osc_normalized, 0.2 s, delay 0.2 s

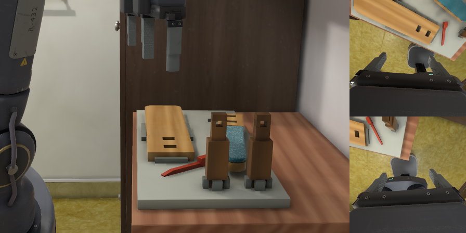R 365 -93 313, 0 0 -100, 0 -100 0, 110. L 457 280 276, 0 0 -100, 0 -100 0, 110. Camera 24 -976 483, 37 88 -28, 92 -38 2

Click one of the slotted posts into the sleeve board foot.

[-0.014, -0.051, 0.000, -0.001, 0.002, -0.037, -1.00, 0.040, -0.065, -0.001, -0.001, 0.002, -0.037, -1.00]
